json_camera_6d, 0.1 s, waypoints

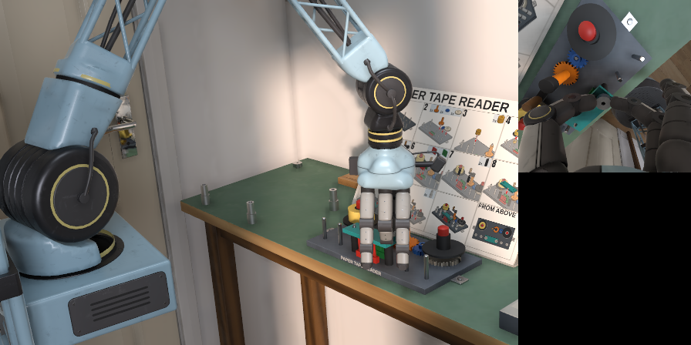R 237 116 1320, 9 94 32, -23 34 -91, 19, tips 0 -24 158, 30 101 173, 0 18 159, -30 101 173. Base. Camera 621, -9 -94 -32
{"arm": {"position": [0.237, 0.116, 1.320], "rotation": [0.969, -0.007, -0.247, -0.231, 0.337, -0.913], "gripper": 0.019, "thumb": [0.000, -0.024, 0.158], "index": [0.030, 0.101, 0.173], "middle": [0.000, 0.018, 0.159], "ring": [-0.030, 0.101, 0.173]}, "base": [0.000, 0.000, 0.000]}

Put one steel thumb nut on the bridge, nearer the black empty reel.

{"arm": {"position": [0.237, 0.117, 1.321], "rotation": [0.970, -0.008, -0.242, -0.225, 0.336, -0.915], "gripper": 0.006, "thumb": [0.000, -0.023, 0.157], "index": [0.030, 0.102, 0.173], "middle": [0.000, 0.014, 0.158], "ring": [-0.030, 0.100, 0.174]}, "base": [0.000, 0.000, 0.000]}
